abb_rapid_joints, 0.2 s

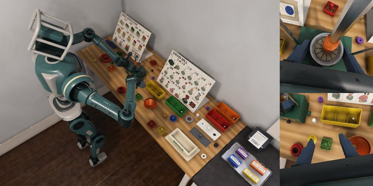R joints 67 72 -78 123 -119 56 34, 469 -256 190, 52 22 -83, 39 -92 0, 58. L joints 86 1 -122 73 -138 55 102, 609 -16 92, 71 0 -71, -1 -100 0, 78. Torso joints 493. Base. Camera -151 -1021 1371, 38 47 -79, 78 -63 0
T_ROB_R: MoveAbsJ [66.9,72.4,-77.6,123.0,-119.3,55.7,33.8], vmax, fine, tool0;
T_ROB_R: g_MoveTo 58.4;
T_ROB_L: MoveAbsJ [85.9,1.4,-122.0,72.7,-138.3,55.2,101.9], vmax, fine, tool0;
T_ROB_L: g_MoveTo 77.7;
Set_torso [493.4];
Set_base [0.0,0.0,0.0];

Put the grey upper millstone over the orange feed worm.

T_ROB_R: MoveAbsJ [65.1,76.6,-78.1,120.8,-115.4,49.4,25.9], vmax, fine, tool0;
T_ROB_R: g_MoveTo 78.4;
T_ROB_L: MoveAbsJ [88.8,3.0,-121.9,79.2,-138.1,58.3,104.2], vmax, fine, tool0;
